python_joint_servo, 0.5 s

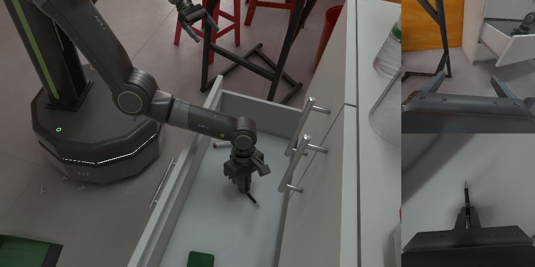R joints 30 13 48 2 -68 -131, 596 -354 14, 17 -19 -97, -74 -67 0, 8. L joints -22 21 110 70 -40 124, 402 250 141, 72 -51 -46, -56 -83 4, 110. Torso joints 387. Camera 489 -826 800, -5 64 -76, 99 13 5
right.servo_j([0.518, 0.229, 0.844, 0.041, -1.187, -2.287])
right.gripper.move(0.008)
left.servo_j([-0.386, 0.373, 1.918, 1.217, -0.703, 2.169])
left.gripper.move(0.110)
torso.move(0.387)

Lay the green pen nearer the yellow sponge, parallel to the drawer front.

right.servo_j([0.496, 0.270, 0.972, 0.025, -1.361, -2.007])
right.gripper.move(0.000)
left.servo_j([-0.387, 0.374, 1.919, 1.218, -0.702, 2.170])
